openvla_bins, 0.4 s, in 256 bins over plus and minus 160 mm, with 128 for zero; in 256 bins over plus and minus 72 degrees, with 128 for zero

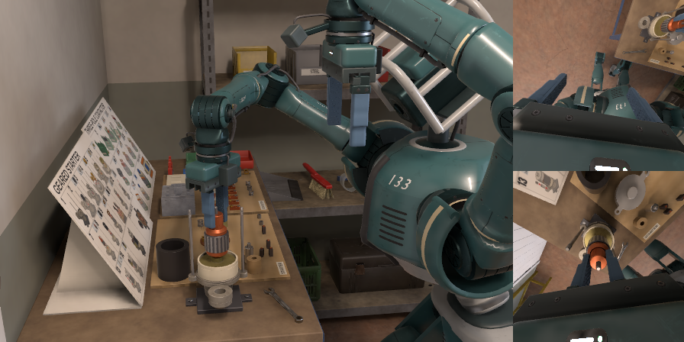R -78 91 1129, 2 95 32, 57 -27 77, 27. L 129 -64 848, 1 95 32, -14 -32 94, 110. Base. Camera 625, -1 -95 -32

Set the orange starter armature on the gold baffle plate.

128 131 129 128 128 128 46 128 128 128 128 128 128 255 128 128 128
